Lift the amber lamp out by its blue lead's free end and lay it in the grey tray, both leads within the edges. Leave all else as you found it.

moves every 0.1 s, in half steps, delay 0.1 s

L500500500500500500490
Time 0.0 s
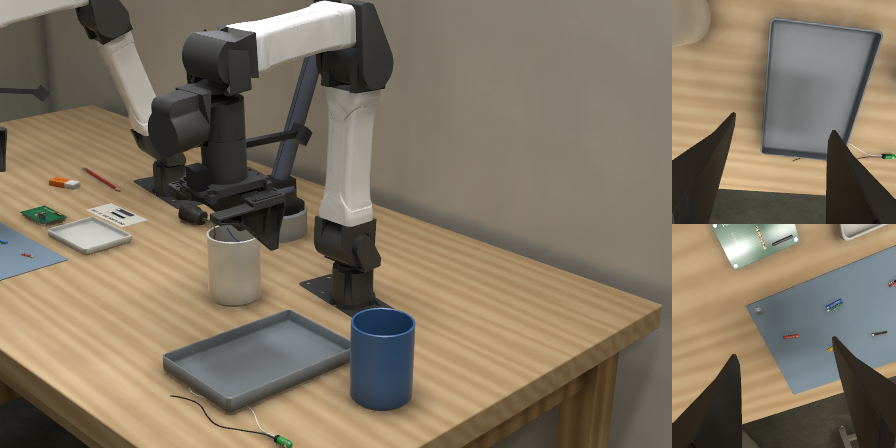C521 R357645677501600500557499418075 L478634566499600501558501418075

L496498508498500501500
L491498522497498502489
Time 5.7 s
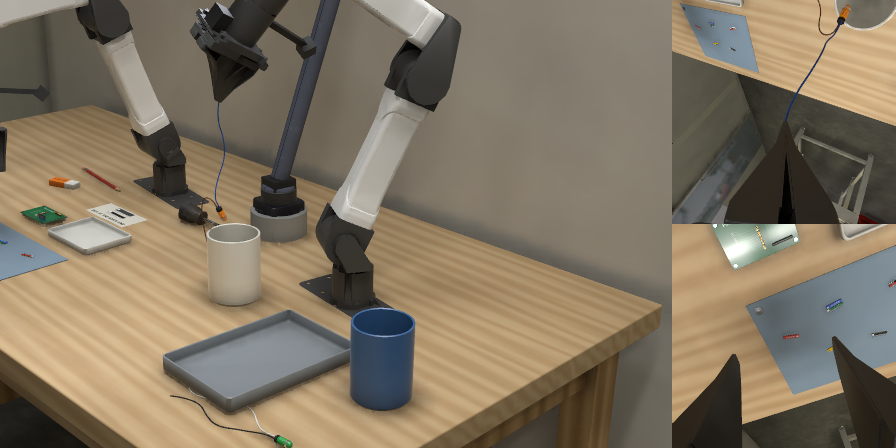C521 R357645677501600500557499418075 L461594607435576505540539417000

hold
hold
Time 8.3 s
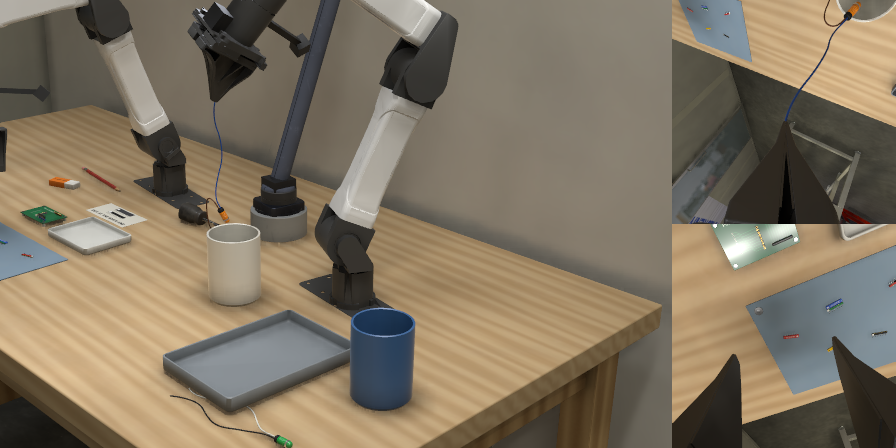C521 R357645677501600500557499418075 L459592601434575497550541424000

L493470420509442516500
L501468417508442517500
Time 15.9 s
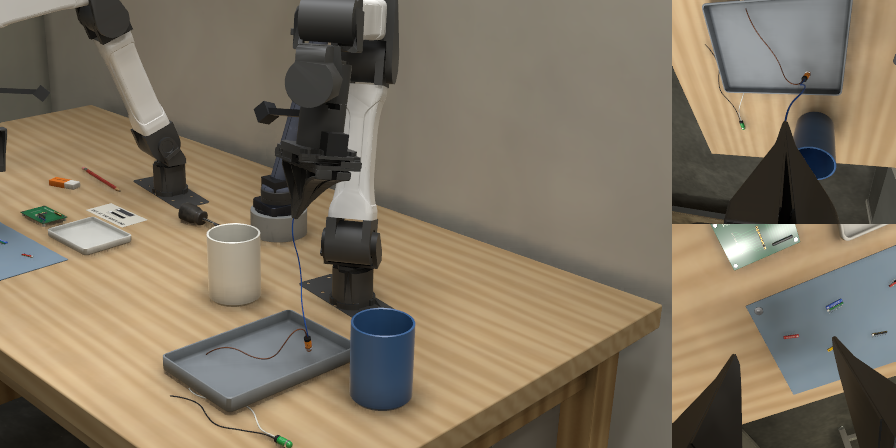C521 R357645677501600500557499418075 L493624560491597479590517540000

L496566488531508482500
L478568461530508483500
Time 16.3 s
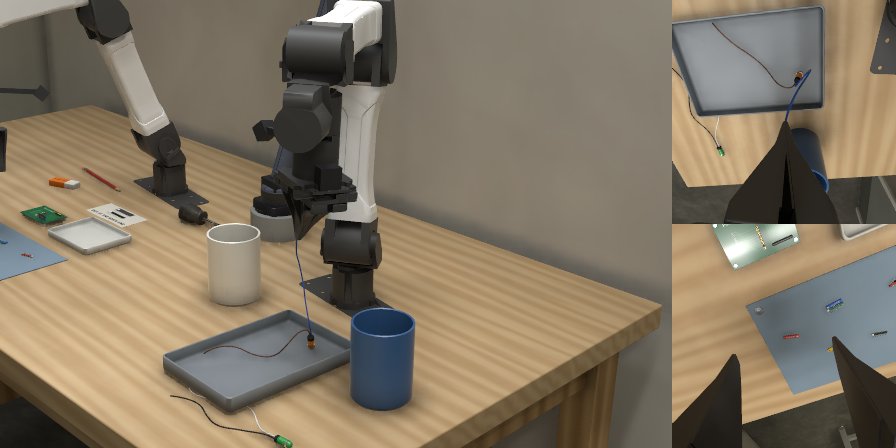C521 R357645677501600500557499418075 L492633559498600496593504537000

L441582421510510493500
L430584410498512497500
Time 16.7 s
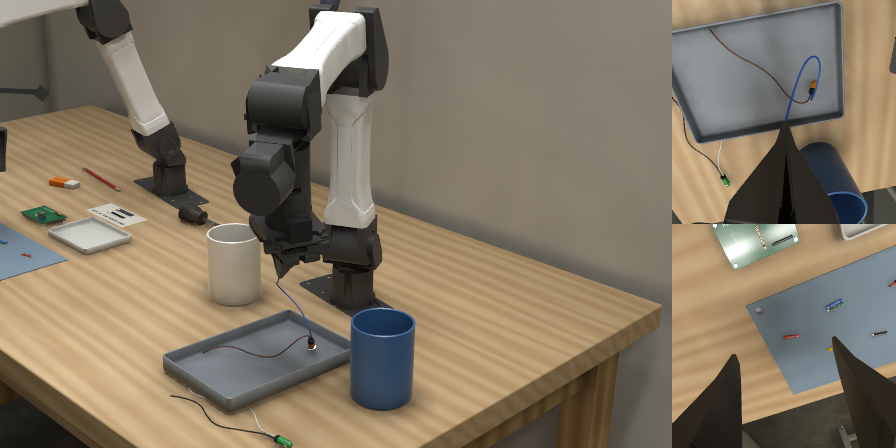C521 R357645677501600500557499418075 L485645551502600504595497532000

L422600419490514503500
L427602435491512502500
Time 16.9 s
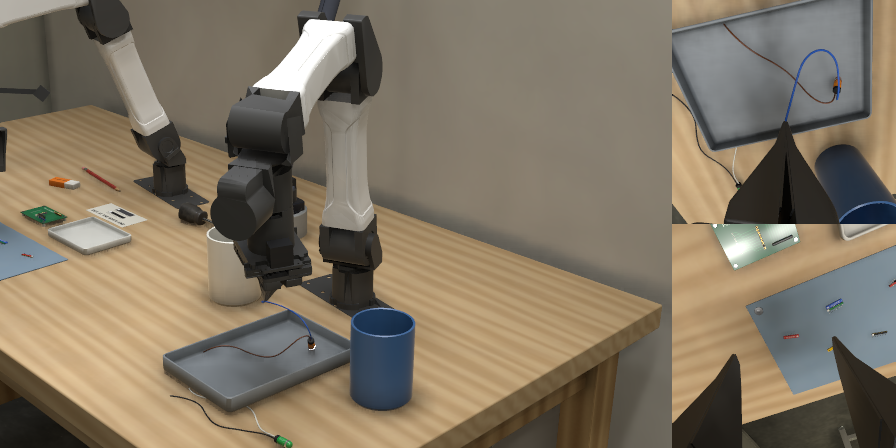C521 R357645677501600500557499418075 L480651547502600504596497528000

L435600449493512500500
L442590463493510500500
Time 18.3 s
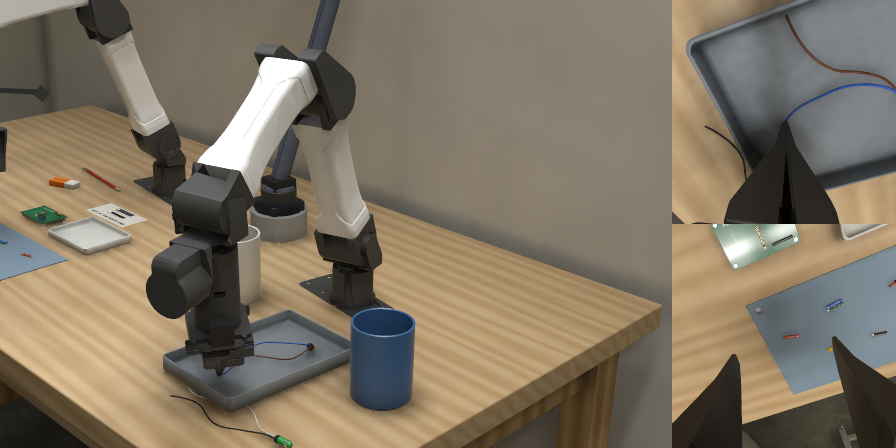C521 R357645677501600500557499418075 L468670539500600500598500519000

hold
hold
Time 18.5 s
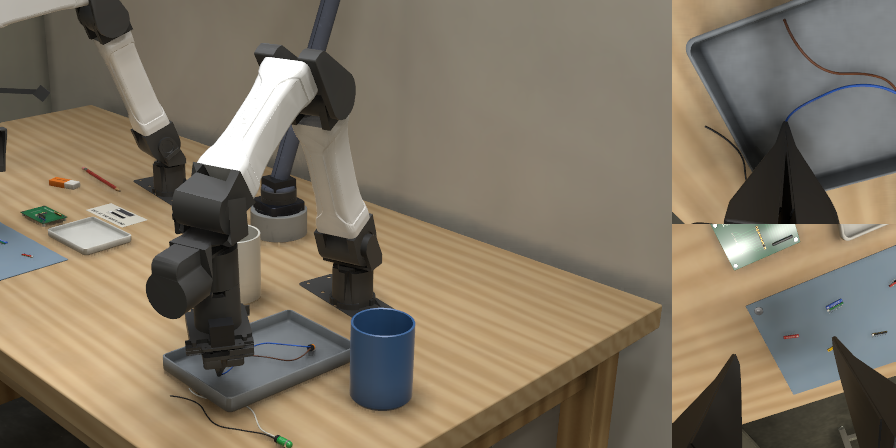C521 R357645677501600500557499418075 L468670539500600500598500519000

L499516506503500498520
hold
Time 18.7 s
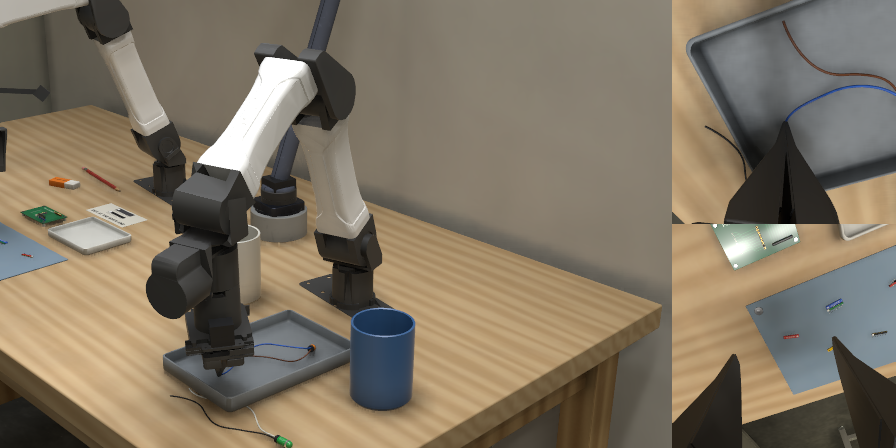C521 R357645677501600500557499418075 L468670539500600500598500519006

hold
hold
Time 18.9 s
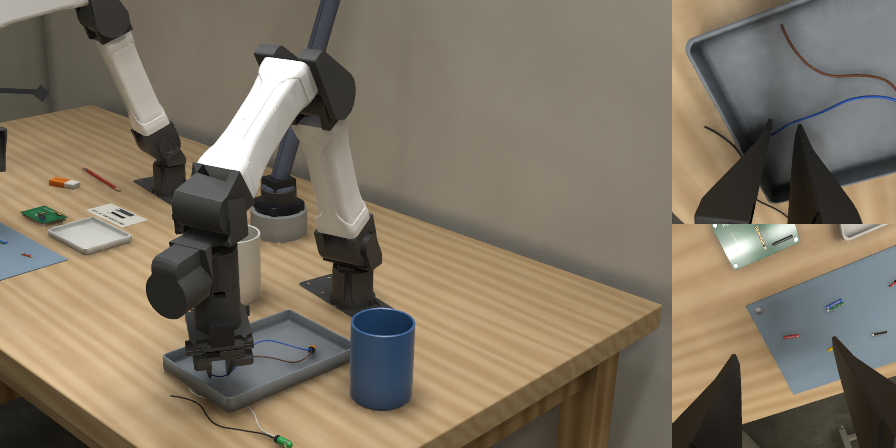C521 R357645677501600500557499418075 L468670539500600500598500519020

L500510503500500497500
L498490501499500498500
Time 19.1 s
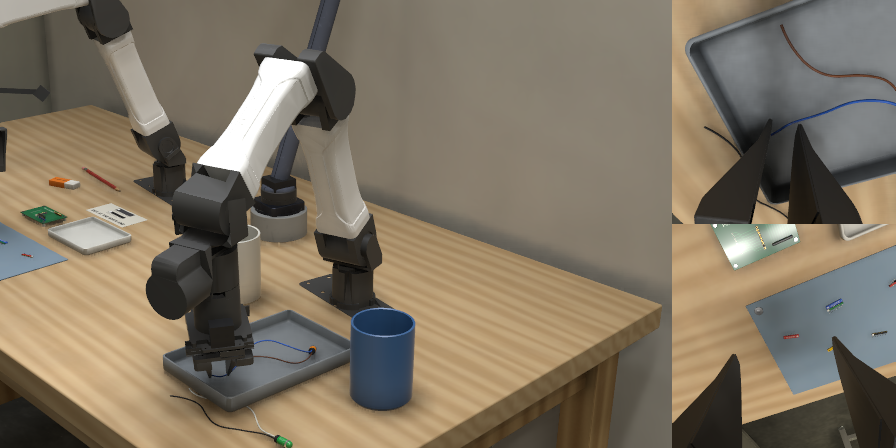C521 R357645677501600500557499418075 L468670539501600500598500518020

L496464498497502500500
L498432497
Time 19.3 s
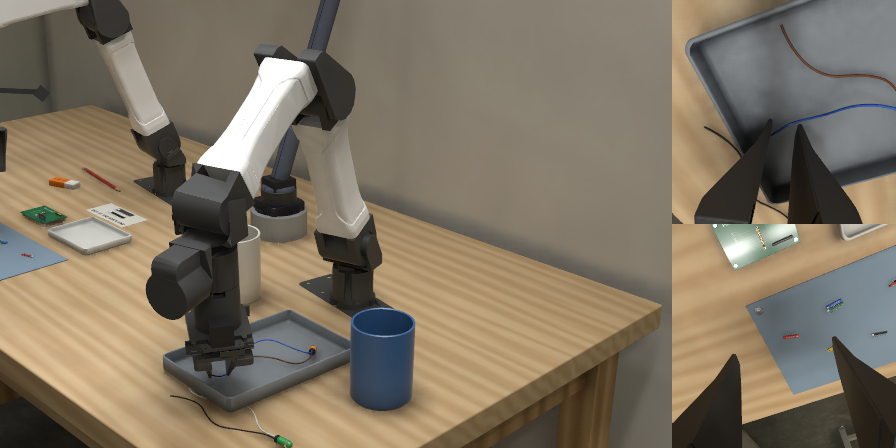C521 R357645677501600500557499418075 L468670539501600500598499519020

L498400497497504502500
L496366495495506504500
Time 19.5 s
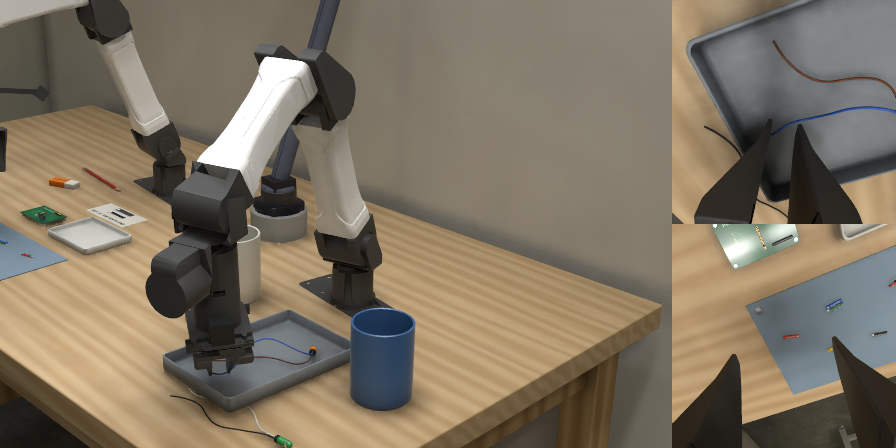C521 R357645677501600500557499418075 L467667539501600500598499519020

L498348501
L506350511501506502500
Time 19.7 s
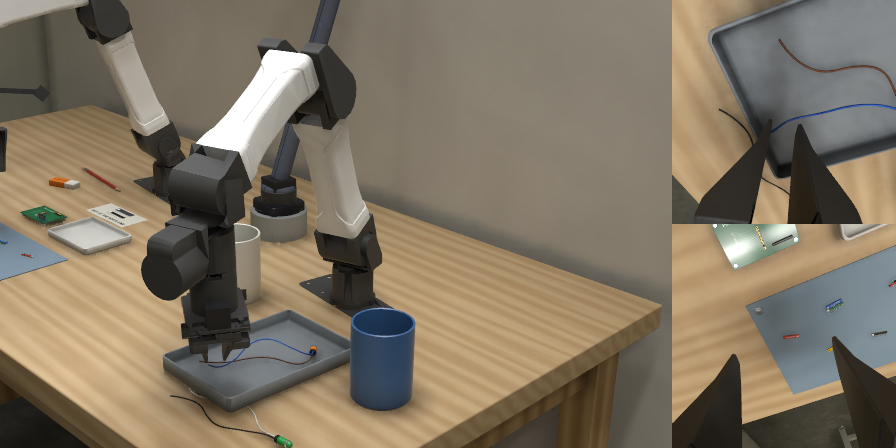C521 R357645677501600500557499418075 L466658537499600498598501518020

L509368518506506498500
L512400526
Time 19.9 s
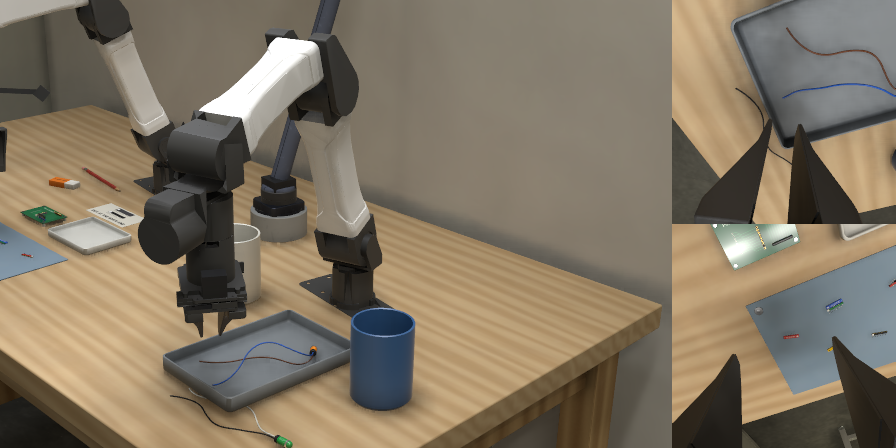C521 R357645677501600500557499418075 L466649536498600495598503517020

L514428529514504495500
L513454528
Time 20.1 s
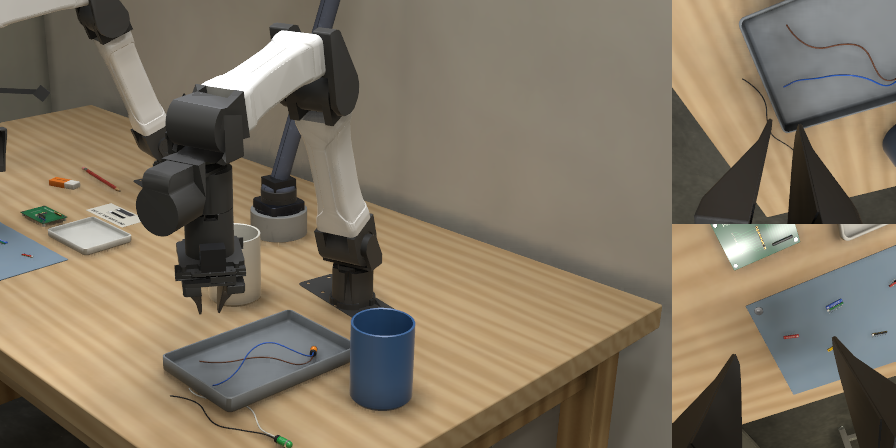C521 R357645677501600500557499418075 L466643536498600496599502517020

hold
hold
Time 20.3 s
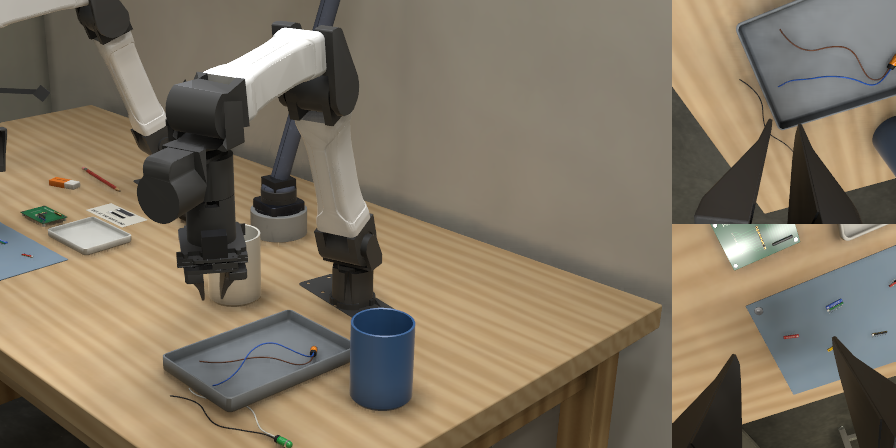C521 R357645677501600500557499418075 L467640538499600498599501517020

hold
hold
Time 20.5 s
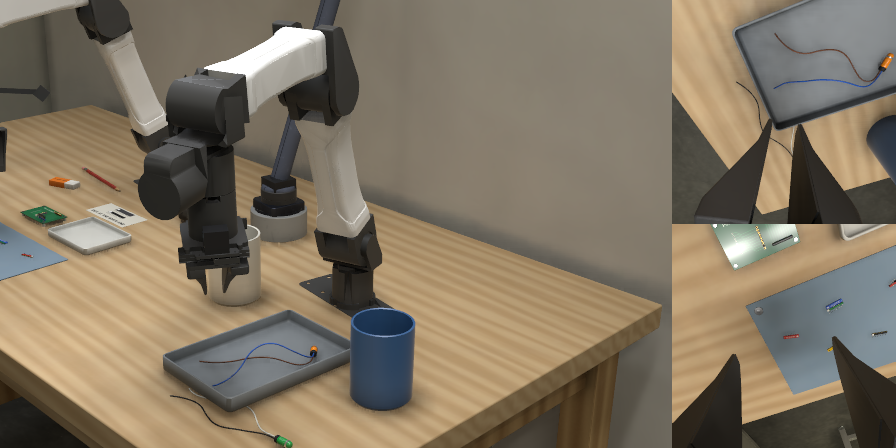C521 R357645677501600500557499418075 L468640539500600500599500517020

hold
hold
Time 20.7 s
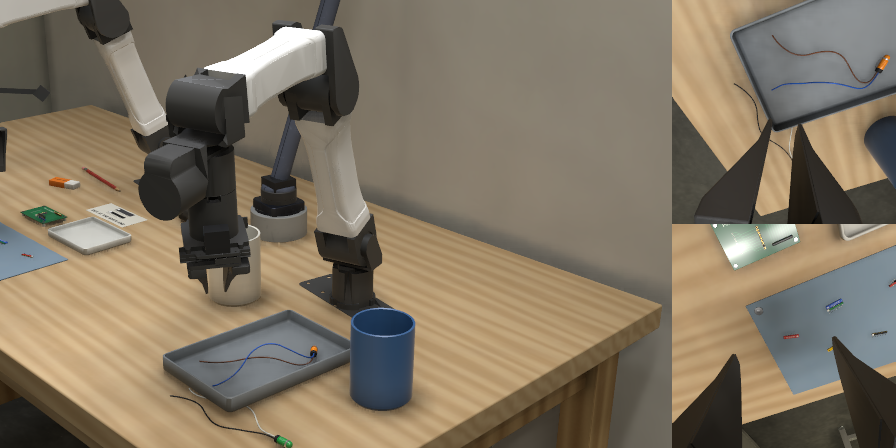C521 R357645677501600500557499418075 L468640539501600500599499517020

hold
hold
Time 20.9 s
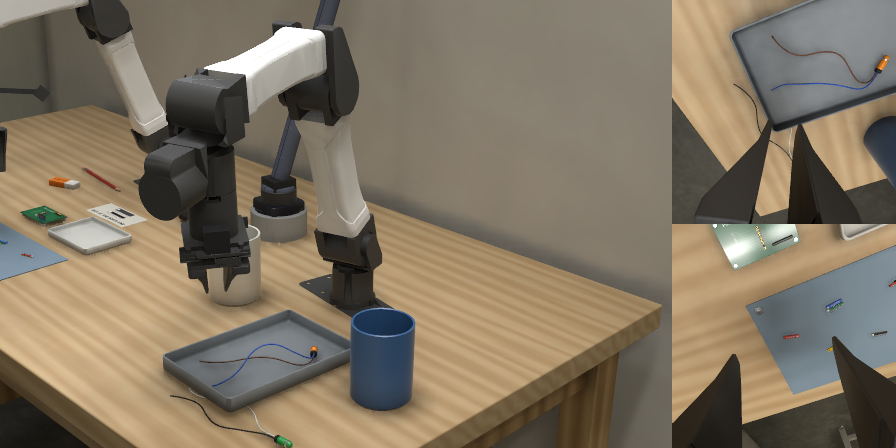C521 R357645677501600500557499418075 L468640539501600501599499517020

hold
hold
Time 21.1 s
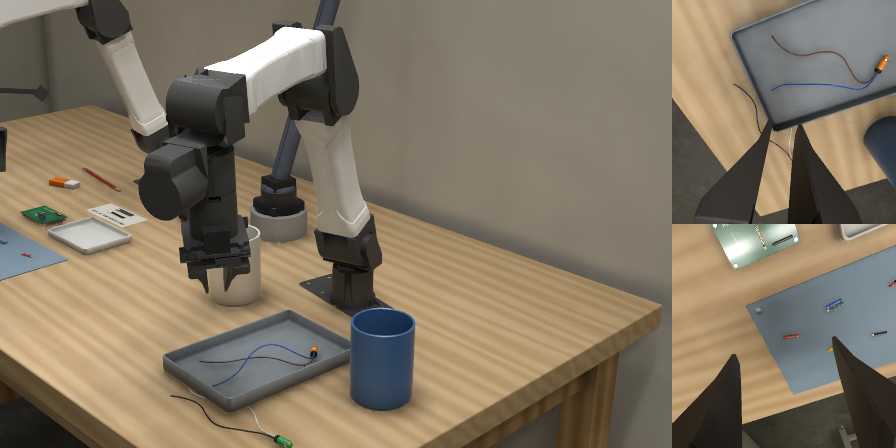C521 R357645677501600500557499418075 L468640539501600501599499517020

hold
hold
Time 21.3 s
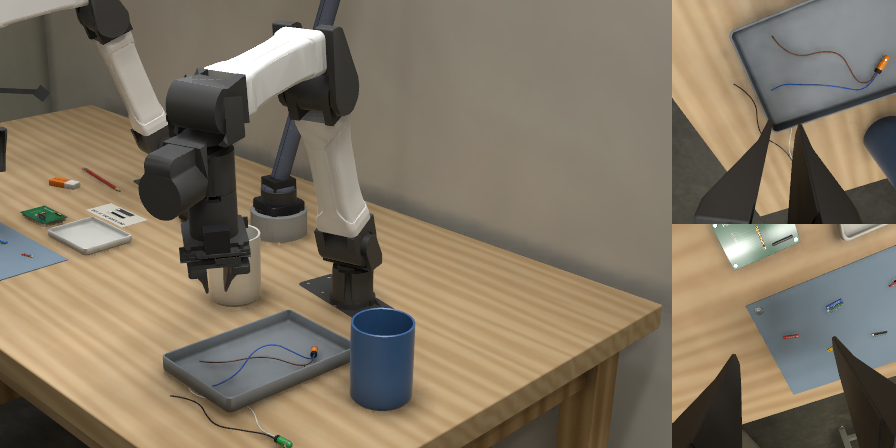C521 R357645677501600500557499418075 L468640539501600501599499517020

hold
hold
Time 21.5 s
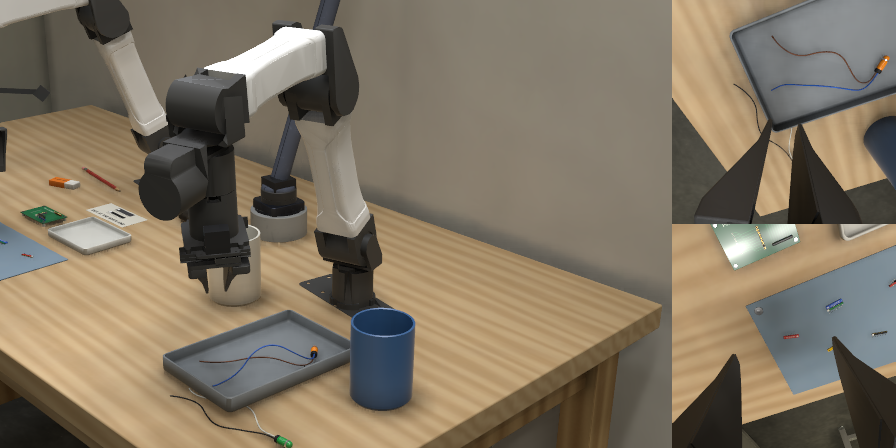C521 R357645677501600500557499418075 L468640539501600501599499517020

hold
hold
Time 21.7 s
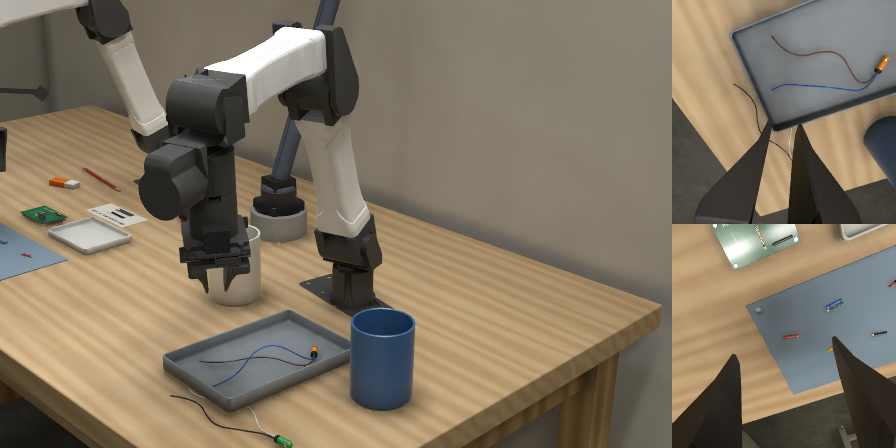C521 R357645677501600500557499418075 L468640539501600501599499517020

hold
hold
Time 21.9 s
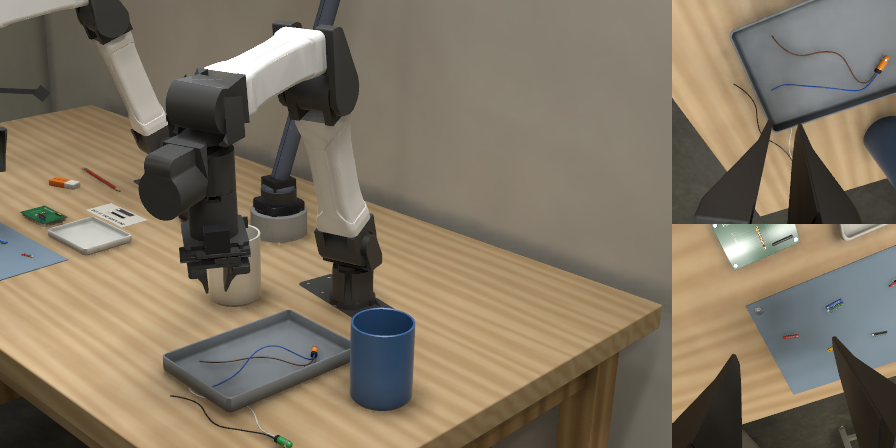C521 R357645677501600500557499418075 L468640539501600501599499517020

hold
hold
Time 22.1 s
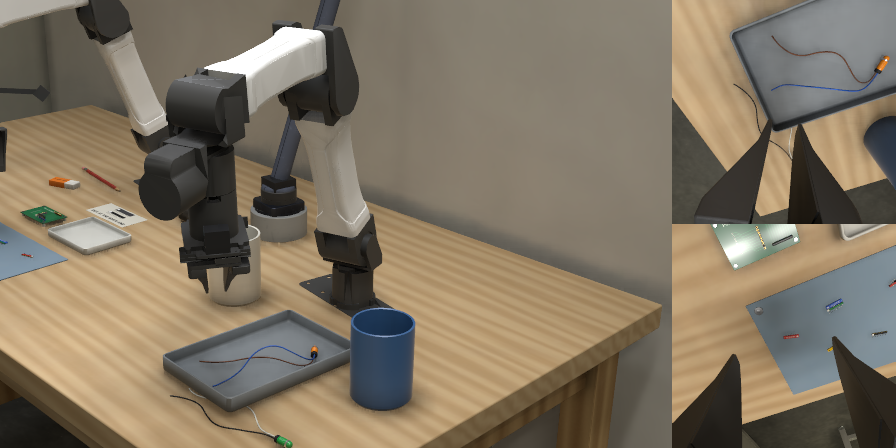C521 R357645677501600500557499418075 L468640539501600501599499517020

done
